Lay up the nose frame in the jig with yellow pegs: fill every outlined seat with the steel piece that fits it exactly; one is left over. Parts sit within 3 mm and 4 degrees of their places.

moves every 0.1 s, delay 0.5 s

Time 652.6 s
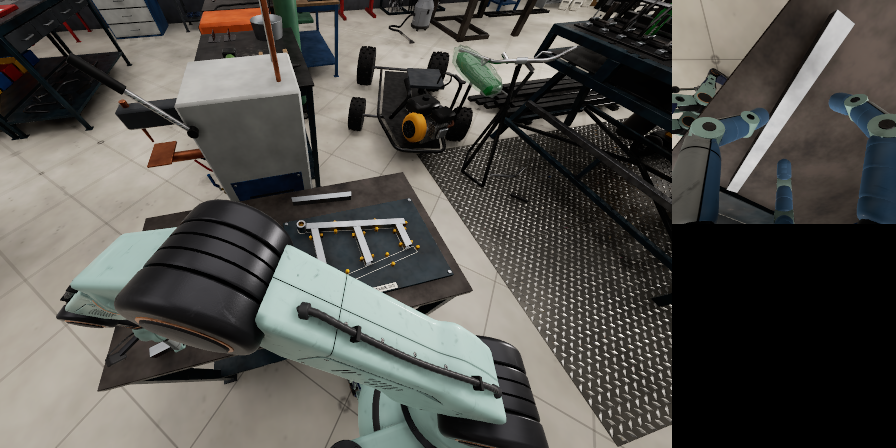C556 R407658276499600500451499587079t500474647i550529647m450529647e479545268

R500506500
hold
hold
Rt500509500i492495500m509494500
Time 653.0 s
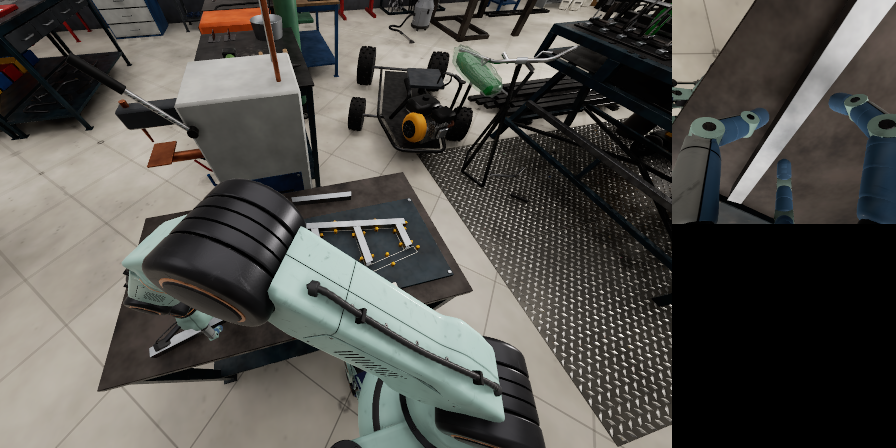C556 R417669282500600499452501587079t500474647i550529647m450529647e479547273

Rt500508502i486491500m514492500
Rt500508502
Rt500511500m510494500
Rt500512498i491495499m511492499
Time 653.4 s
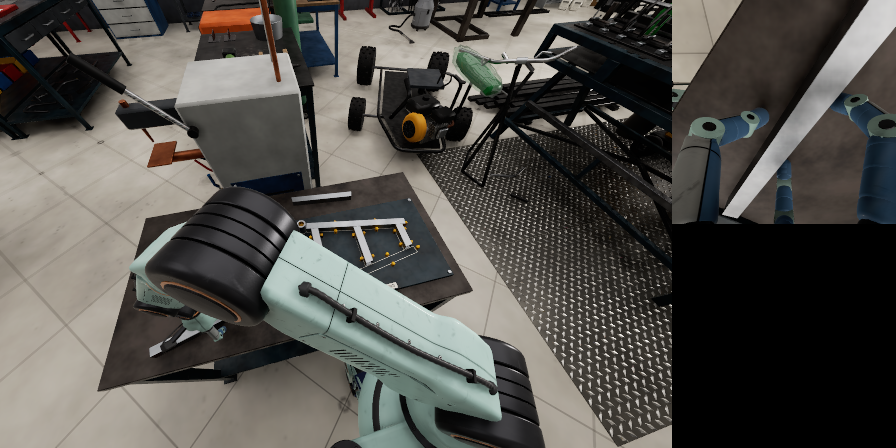C556 R417674282500600499452500588079t500474647i550529647m450529647e478549273

Rt500514496i490494498m512492499
Rt500519492i489492497m511490498
Rt500521489i491491497m509489497
Rt500524486i494490497m505487497
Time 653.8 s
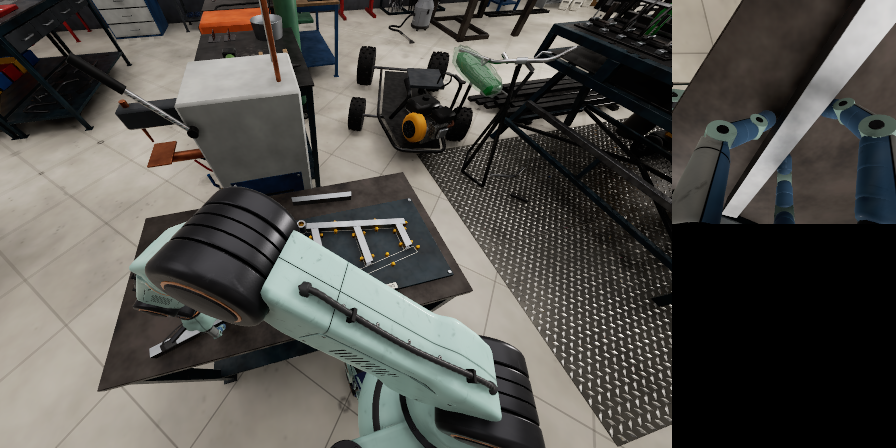C556 R417674282500600500452500588056t500482648i539523647m461523647e478549273

Rt500524485i496487498m502486497
hold
hold
R500498500t500507497i503496501m497496500
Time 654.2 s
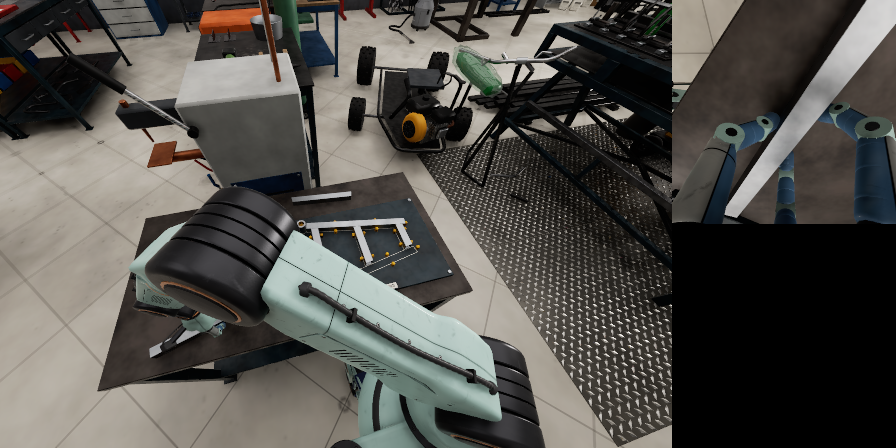C556 R417674282500600499452501587047t500487649i534523646m467523647e478549273

R500495500t500512495i505493501m496494501
R500490500t500516492i507491501m494491501
R500483500t500521489i506490500m495490500
R502473503t500522487i504489499m496489499
R506463507t500523485i502488498m498488498
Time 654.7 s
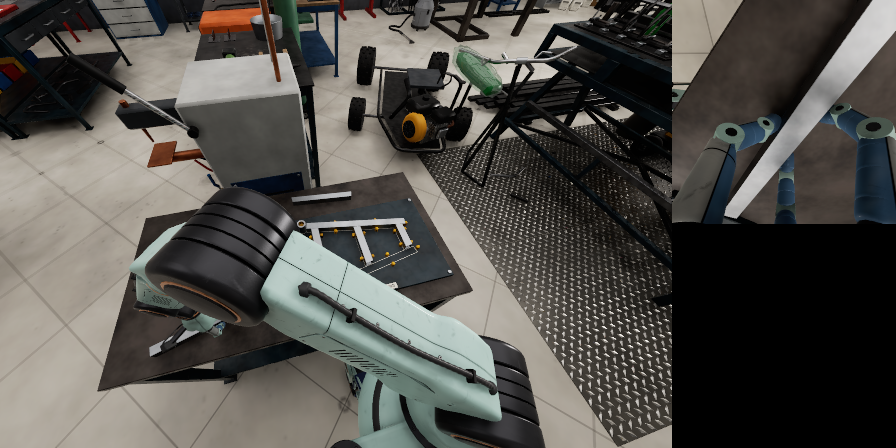C556 R417674282500600500452500587047t500489648i533524646m466523646e478549273

R517461519
R528466532
R540478541500501500500
R547489544
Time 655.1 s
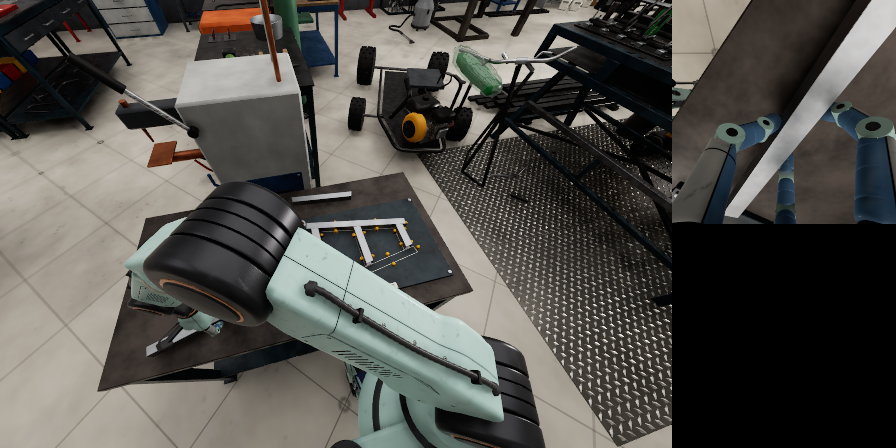C556 R418669282500600499452501587050t500489648i536524647m464524647e479547273

R552495544500502499500
R555497541
R556498536
R560499533501501499500
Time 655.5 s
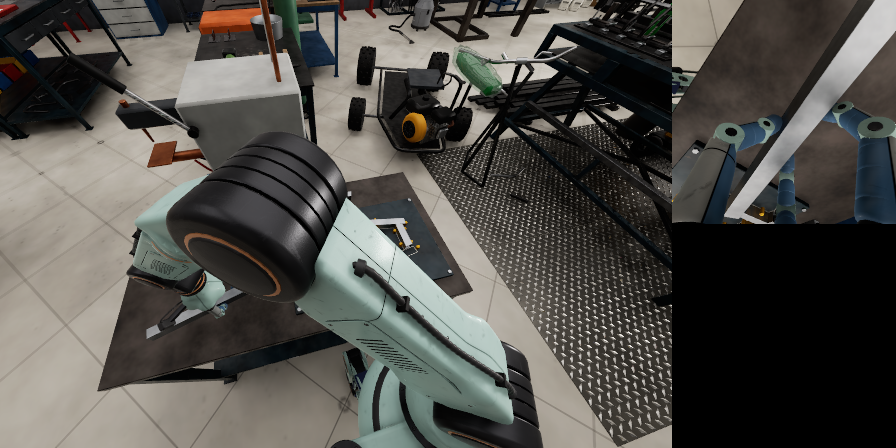C556 R424656290500600500452500587049t500490647i536525647m464525647e489536275

R561499529
R563499525501501500500
R565498520500502500500
R566498515
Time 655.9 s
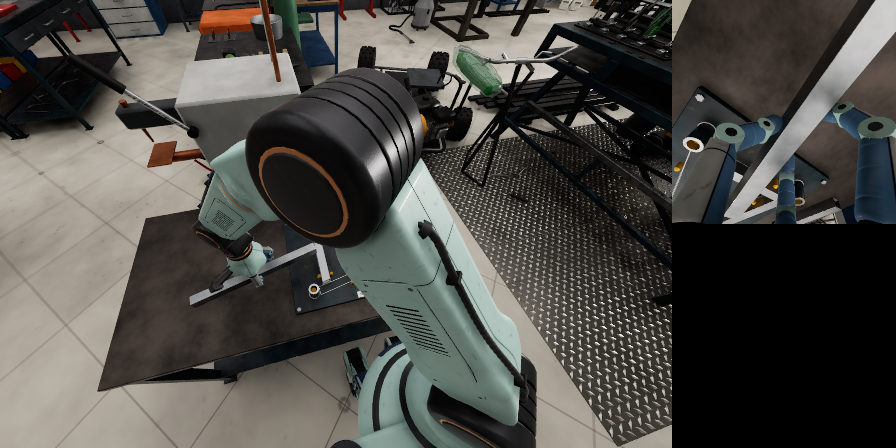C556 R446653308500600499454501589049t500490647i536525647m464525647e502529283

R567499510
R568499505501501499500
R567499499501502499500
R566500494
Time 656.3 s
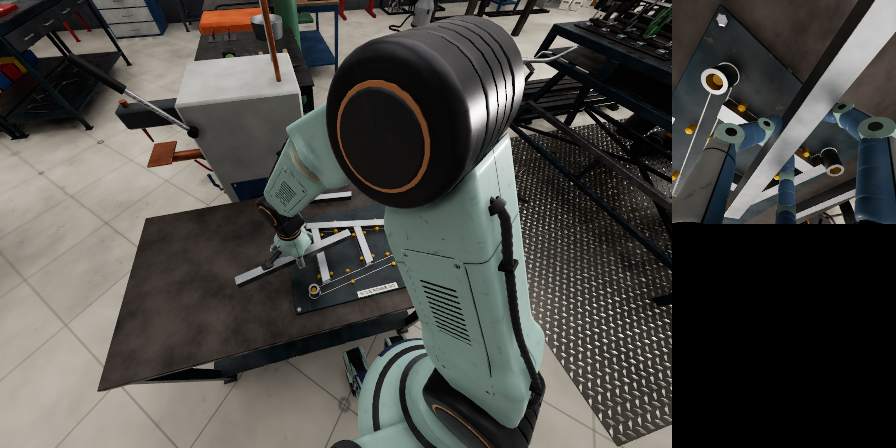C556 R476653323499600500455500589049t500490647i536525647m464525647e517523288

R560504490500501499500
R550507488
R532511490
R515512495
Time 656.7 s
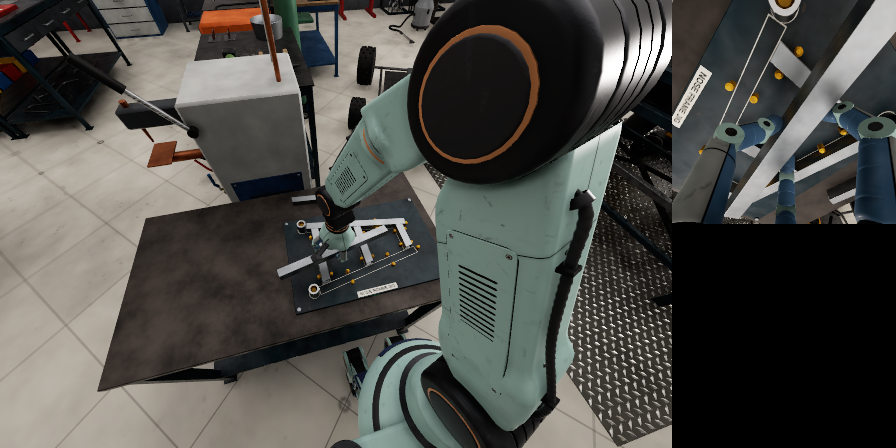C556 R505653327499600500457500590049t500490647i536525647m464525647e530518288

R505508498
R501502500
hold
hold
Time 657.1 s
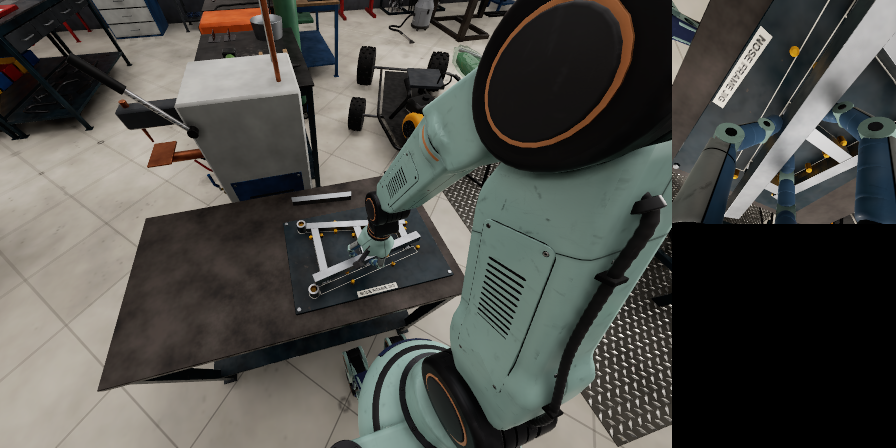C556 R529656323499600500458500591049t500490647i536525647m464525647e540515286

R500499499
R500501497501501501500
R500502495501501502500
R500502496
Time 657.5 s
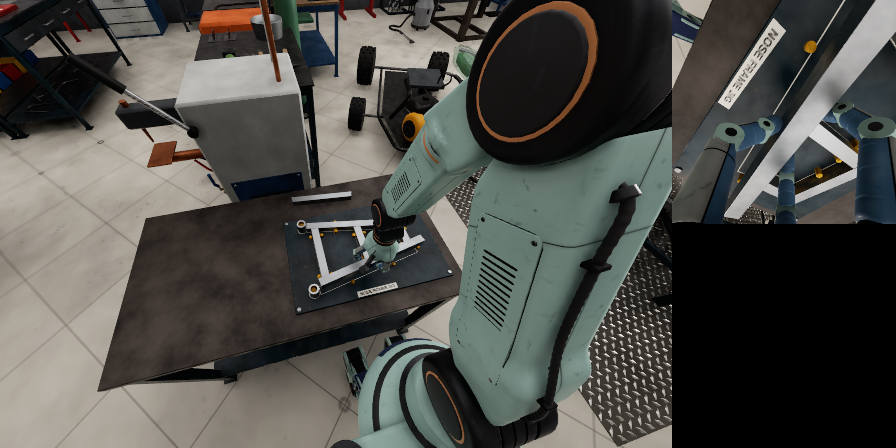C556 R531659322500600500458500591049t500490647i536525647m464525647e541516289

R500503499
R500504500
R500504500
R500504500
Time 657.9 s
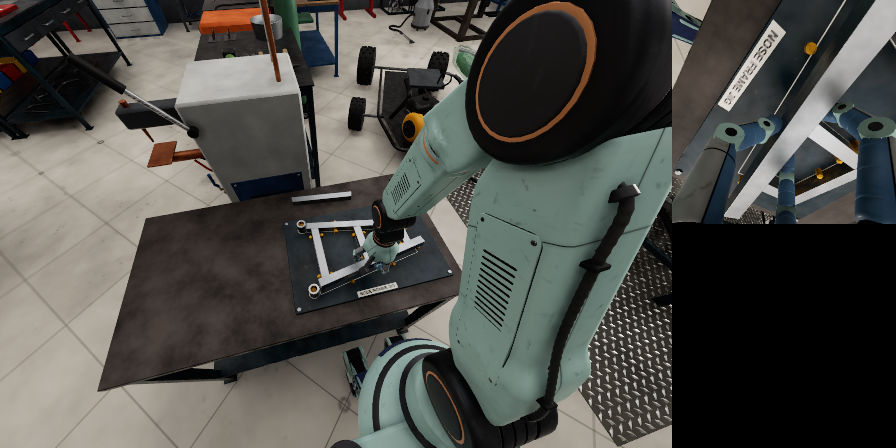C556 R531660321499600501459499591049t500490647i536525647m464525647e541516289

R500504500
R500504500
R499504500
R498503501
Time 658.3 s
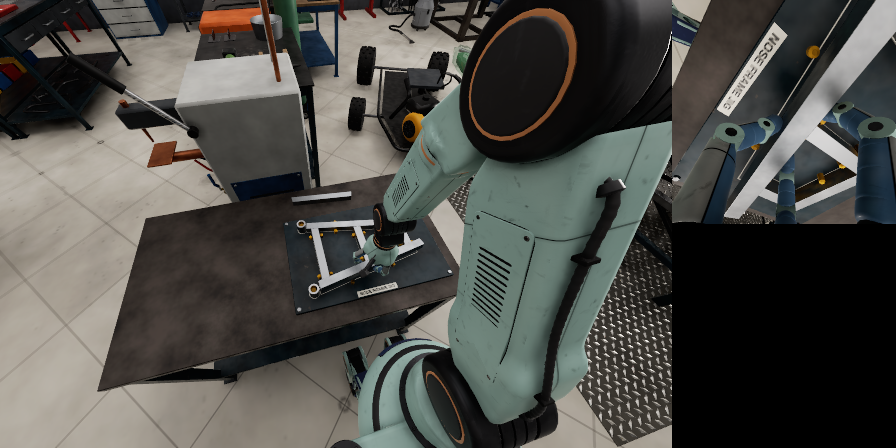C556 R531662321498600500459499591049t500490647i536525647m464525647e541517291

R497503501
R498503501
R500504500
R500504500
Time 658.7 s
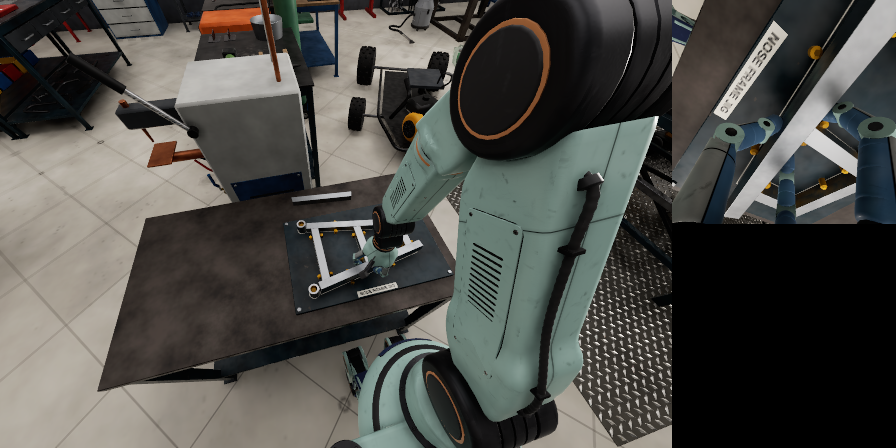C556 R531664321498600500459499591049t500490647i536525647m464525647e540519293

R500504499
R500504500
R500504499
R501505499t500504499
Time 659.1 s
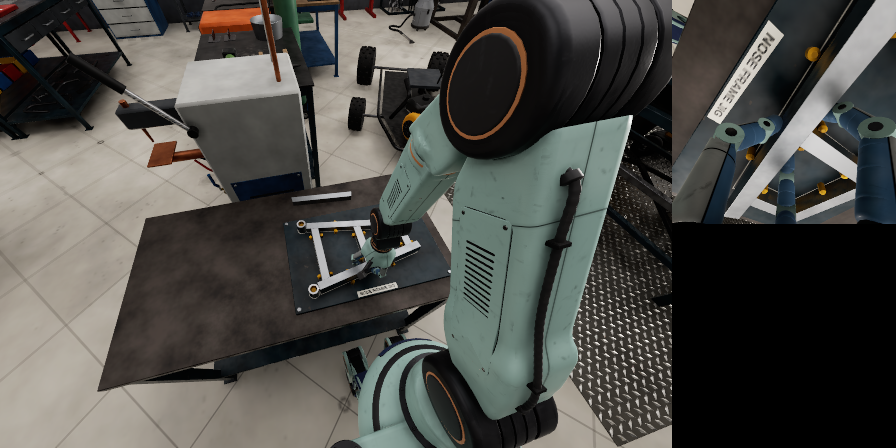C556 R530666321498600500459499591049t500490647i536525647m464525647e539520295

R501505499t500507499
R501504499t500511497m498487499
Rt500516494i501490499m499490499
R501500497t500520490i501492499m499492499
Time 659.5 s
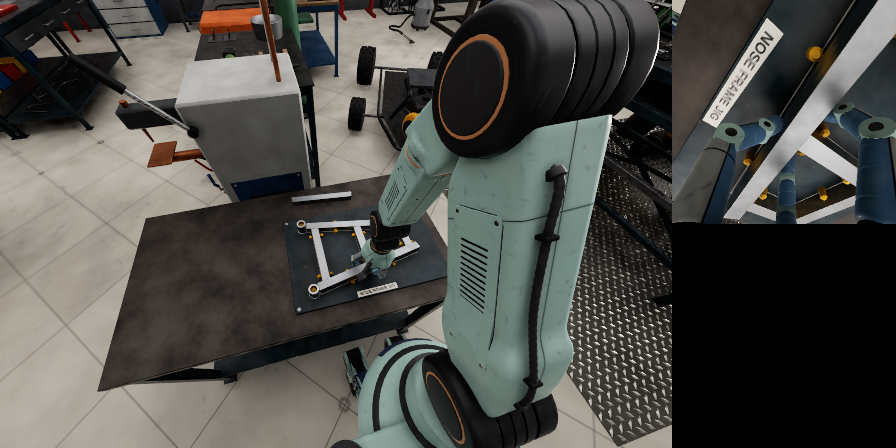C556 R530669321498600501459499591049t500491646i536526647m464526647e538522298

Rt500523487i500492500m499492500
hold
Rt500492499i512506500m488506500
Rt500492499i516507500m485507500
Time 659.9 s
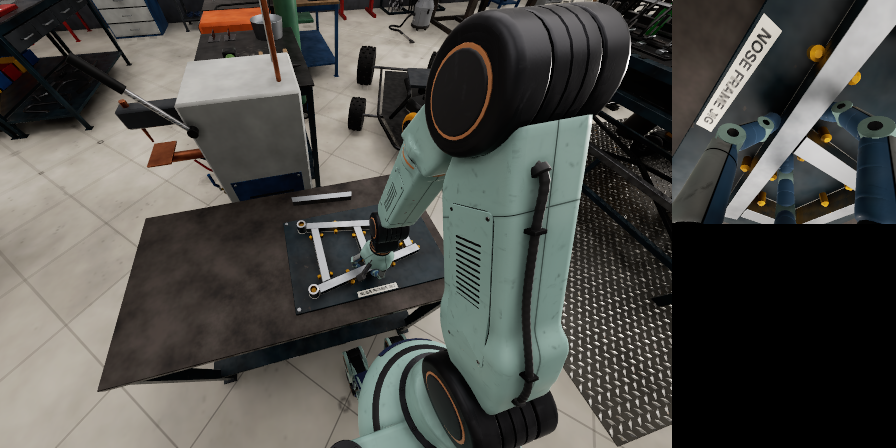C556 R530671321498600501459499591050t500488649i536524647m464524646e538524300

Rt500492499i516506500m484506500
R500501500t500491499i512505499m488505499
Rt500488500i503499499m497499499
Ri498497500m501497500
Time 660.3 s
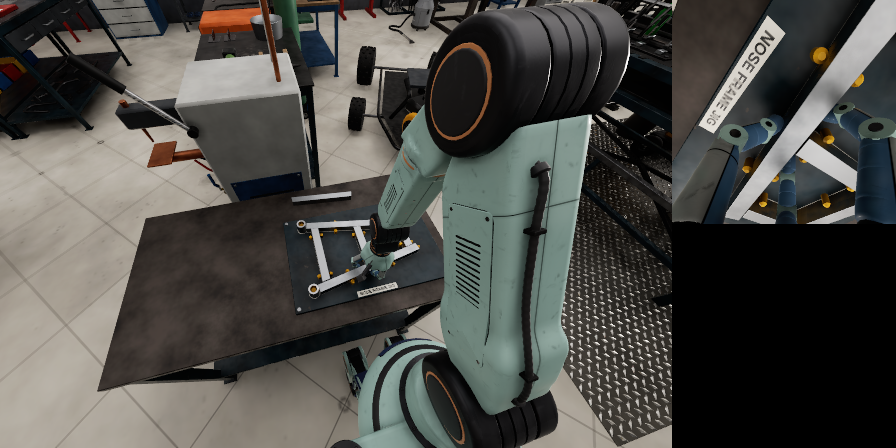C556 R530671321498600501459499591050t500491648i536527647m464527646e538524300

Rt500495500m503496500
Rt500499500i497497500
hold
hold
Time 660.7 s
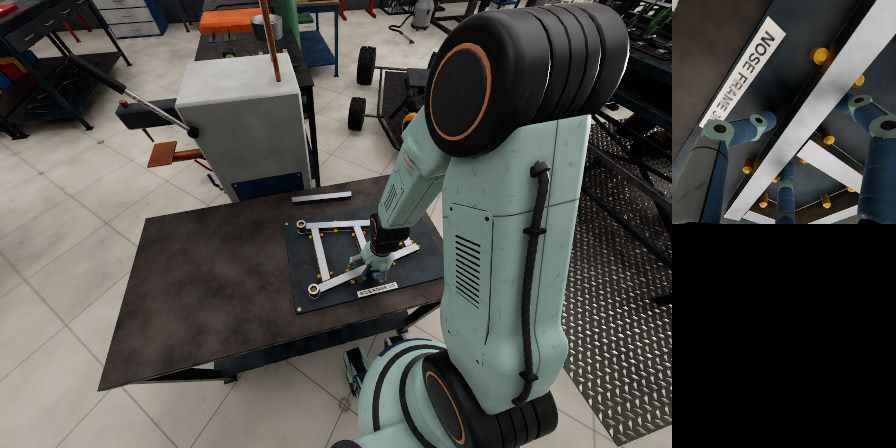C556 R530671321498600501459499591081t500480646i553533647m447534646e538524300

hold
R500496500
R500491500
R499483500
R500475500500500499500
R500463500
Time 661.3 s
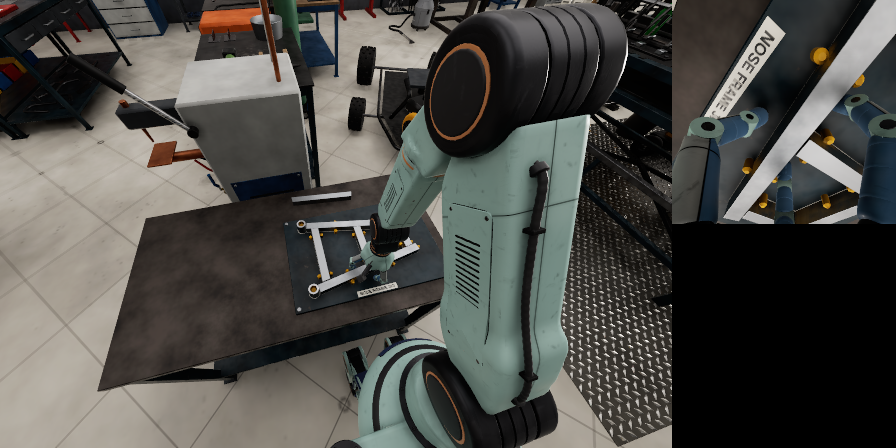C556 R530671321498600501459499591080t500473647i550529646m450530646e538524300

R500455500499500499500
R500454500
R500458501
R499467501499500499500
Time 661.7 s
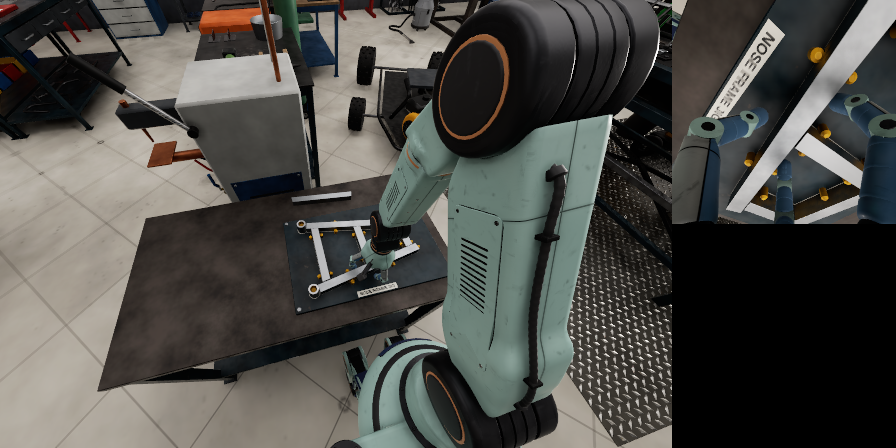C556 R530667321498600501459499591080t500473647i550529646m450530646e539521296

R499478501
R500489501
R500497500
R500500500
